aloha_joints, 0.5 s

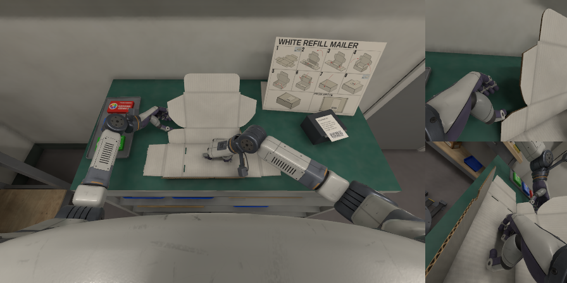R joints 24 28 -56 98 52 -55 -36, 426 -21 799, 9 -1 -100, 14 99 0, 29, tips 16 16 107, 16 77 107, 6 44 74, -10 40 66, -22 39 59. L joints 13 19 -4 77 72 -55 -3, 578 175 847, -3 -77 -64, -100 5 -1, 48, tips 15 -15 124, 21 -78 125, 4 -78 125, -13 -79 121, -28 -81 109. Torso joints 791. Base. Head 0 60. Camera 114 -1 1486, 50 0 -86, 0 -100 0
[0.230, 0.326, -0.078, 1.337, 1.253, -0.952, -0.059, 0.50, 0.015, -0.015, 0.124, 0.021, -0.078, 0.125, 0.004, -0.078, 0.125, -0.013, -0.079, 0.121, -0.028, -0.081, 0.109, 0.425, 0.488, -0.985, 1.709, 0.907, -0.964, -0.637, 0.30, 0.016, 0.016, 0.107, 0.016, 0.077, 0.107, 0.006, 0.044, 0.074, -0.010, 0.040, 0.066, -0.022, 0.039, 0.059, 0.791, 0.000, 0.000, 0.000, 0.001, 1.046]

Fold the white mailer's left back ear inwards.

[0.045, 0.292, -0.043, 1.515, 1.314, -0.930, -0.034, 0.50, 0.015, -0.015, 0.124, 0.021, -0.078, 0.125, 0.004, -0.078, 0.125, -0.013, -0.079, 0.121, -0.028, -0.081, 0.109, 0.422, 0.482, -0.990, 1.678, 0.919, -0.950, -0.658, 0.32, 0.016, 0.015, 0.108, 0.015, 0.079, 0.108, 0.006, 0.044, 0.075, -0.010, 0.040, 0.066, -0.021, 0.039, 0.059, 0.790, 0.000, 0.000, 0.000, 0.001, 1.046]
